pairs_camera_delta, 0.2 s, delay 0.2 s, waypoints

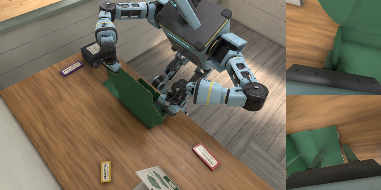R -173 -103 1197, 1 65 76, -70 -54 47, 60. L 81 126 1047, -45 78 43, -68 -62 39, 10. Base. Camera 939, 7 -59 -81

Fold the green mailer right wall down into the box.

R: position x=+5 y=+15 z=+4 rotation rx=+0.2 ry=+0.0 rz=+0.1 | L: position x=+0 y=+14 z=+14 rotation rx=-1.1 ry=-0.4 rz=+0.8 grip=-2 | base forward=-1 left=+0 turn_left=+0.0
